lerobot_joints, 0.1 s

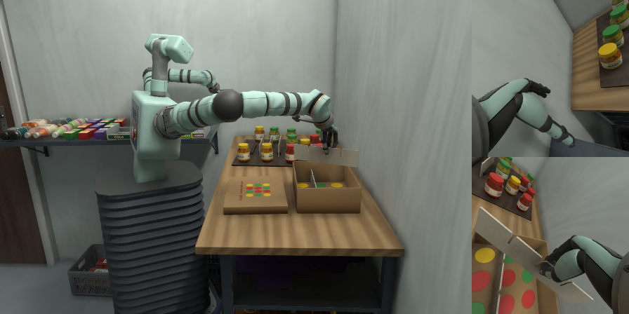R joints 101 99 -96 87 136 -56 -8, 540 -459 162, 0 0 -100, 92 39 0, 0, tips 13 31 104, 18 42 106, 4 44 104. L joints 89 111 -77 117 98 -68 69, 475 434 172, 0 0 -100, -97 -25 0, 81, tips 13 10 103, 18 -89 104, 3 -90 105. Torso joints 209. Base. Camera -169 -1490 546, 32 89 -31, 93 -35 -4
{"right_j1.pos": 101.0, "right_j2.pos": 99.4, "right_j3.pos": -96.4, "right_j4.pos": 87.1, "right_j5.pos": 136.3, "right_j6.pos": -56.3, "right_j7.pos": -8.0, "right_grip.pos": 0, "right_thumb_x.pos": 12.8, "right_thumb_y.pos": 30.8, "right_thumb_z.pos": 104.2, "right_index_x.pos": 17.9, "right_index_y.pos": 42.4, "right_index_z.pos": 105.6, "right_middle_x.pos": 3.7, "right_middle_y.pos": 43.7, "right_middle_z.pos": 103.9, "left_j1.pos": 88.5, "left_j2.pos": 111.0, "left_j3.pos": -76.8, "left_j4.pos": 117.3, "left_j5.pos": 97.9, "left_j6.pos": -67.8, "left_j7.pos": 68.6, "left_grip.pos": 100, "left_thumb_x.pos": 12.7, "left_thumb_y.pos": 10.3, "left_thumb_z.pos": 103.3, "left_index_x.pos": 17.8, "left_index_y.pos": -89.0, "left_index_z.pos": 104.3, "left_middle_x.pos": 3.5, "left_middle_y.pos": -89.5, "left_middle_z.pos": 105.2, "t1.pos": 209.4, "forward.pos": 0.0, "left.pos": 0.0, "turn_left.pos": 0.0}

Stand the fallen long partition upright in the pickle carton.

{"right_j1.pos": 101.6, "right_j2.pos": 100.6, "right_j3.pos": -97.5, "right_j4.pos": 89.7, "right_j5.pos": 128.3, "right_j6.pos": -52.9, "right_j7.pos": 2.9, "right_grip.pos": 0, "right_thumb_x.pos": 13.6, "right_thumb_y.pos": 36.7, "right_thumb_z.pos": 103.2, "right_index_x.pos": 17.4, "right_index_y.pos": 39.4, "right_index_z.pos": 104.3, "right_middle_x.pos": 3.7, "right_middle_y.pos": 42.4, "right_middle_z.pos": 104.1, "left_j1.pos": 88.6, "left_j2.pos": 111.0, "left_j3.pos": -76.8, "left_j4.pos": 117.3, "left_j5.pos": 97.9, "left_j6.pos": -67.8, "left_j7.pos": 68.6, "left_grip.pos": 100, "left_thumb_x.pos": 12.7, "left_thumb_y.pos": 10.3, "left_thumb_z.pos": 103.3, "left_index_x.pos": 17.8, "left_index_y.pos": -89.0, "left_index_z.pos": 104.3, "left_middle_x.pos": 3.5, "left_middle_y.pos": -89.5, "left_middle_z.pos": 105.2, "t1.pos": 209.4, "forward.pos": 0.1, "left.pos": 0.0, "turn_left.pos": 0.0}
